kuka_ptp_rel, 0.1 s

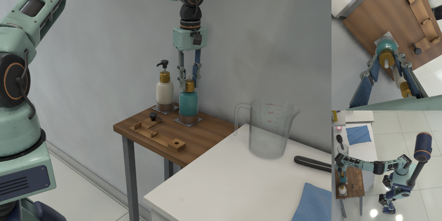R joints -52 60 -65 77 54 76 77, 590 186 148, 0 1 -100, -100 0 0, 36. Torso joints 353. Camera 74 -689 558, 39 80 -45, 90 -45 -2

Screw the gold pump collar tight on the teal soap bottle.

PTP_REL {A1 -0.10, A2 0.24, A3 -0.18, A4 -0.25, A5 -0.13, A6 0.14, A7 1.75}
GRIP(26.0)
